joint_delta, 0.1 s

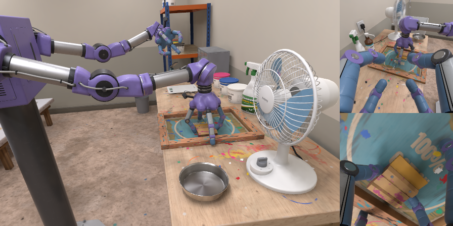R joints 62 -2 33 36 -114 51, 791 -232 21, 3 -1 -100, 98 -20 3, 79, tips 0 -50 178, 118 0 176, 0 49 178, -118 0 176. L joints 68 16 42 123 -126 107, 794 199 344, 13 -93 -34, -66 -33 67, 70, tips 0 45 179, 45 0 179, 0 -45 179, -45 0 179. Camera 409 -1011 485, 25 88 -40, 96 -29 -6

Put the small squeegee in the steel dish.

R495500547529446528485t500517494i497500501m500478492r503500502 L500500500500500500501t500500500i500500500m500500500r500500500
